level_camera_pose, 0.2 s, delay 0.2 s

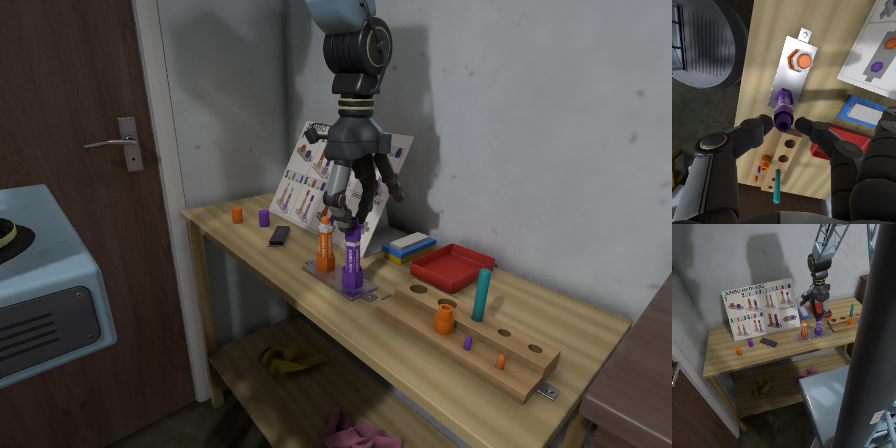R 35 228 632, 0 100 0, 57 0 82, 29, tips 0 -27 175, 30 124 157, 0 25 178, -30 125 157. Camera 1179, 0 36 93, 100 -1 0
R509557408500600500557500582029t500500500i500500500m500500500r500500500

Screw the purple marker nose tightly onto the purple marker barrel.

R508557408500600500481500598029i500499501
